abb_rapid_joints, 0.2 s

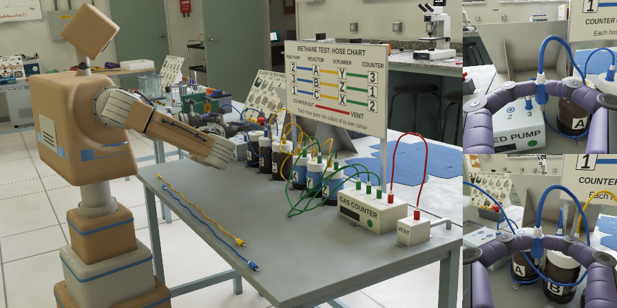R joints 59 27 -94 103 48 -41 134, 571 -66 205, 93 36 0, 36 -93 0, 7, tips 0 -14 131, 0 10 131. L joints 61 31 -95 100 47 -41 139, 600 121 204, 96 -28 0, -28 -96 0, 7, tips 0 13 130, 0 -10 131. Torso joints 444. Base. Camera -465 -1614 629, 51 81 -28, 83 -55 -7
T_ROB_R: MoveAbsJ [59.2,26.9,-94.5,102.8,48.2,-41.1,133.8], vmax, fine, tool0;
T_ROB_R: g_MoveTo 7.4;
T_ROB_R: Set_thumb [0.0,-14.2,130.5];
T_ROB_R: Set_index [0.0,9.8,130.7];
T_ROB_L: MoveAbsJ [61.4,31.3,-95.0,100.0,47.1,-41.1,139.0], vmax, fine, tool0;
T_ROB_L: g_MoveTo 7.1;
T_ROB_L: Set_thumb [0.0,13.4,130.0];
T_ROB_L: Set_index [0.0,-10.2,131.0];
Set_torso [443.7];
Set_base [0.0,0.0,0.0];

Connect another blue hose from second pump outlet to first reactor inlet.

T_ROB_R: MoveAbsJ [59.1,27.1,-94.5,103.0,48.3,-41.0,133.8], vmax, fine, tool0;
T_ROB_R: g_MoveTo 0.0;
T_ROB_R: Set_thumb [0.0,3.8,117.3];
T_ROB_R: Set_index [0.0,-16.2,109.8];
T_ROB_L: MoveAbsJ [61.4,31.1,-95.0,100.1,47.4,-41.2,138.7], vmax, fine, tool0;
T_ROB_L: g_MoveTo 0.0;
T_ROB_L: Set_thumb [0.0,-3.6,118.0];
T_ROB_L: Set_index [0.0,16.7,110.1];
Set_base [13.6,31.0,0.7];
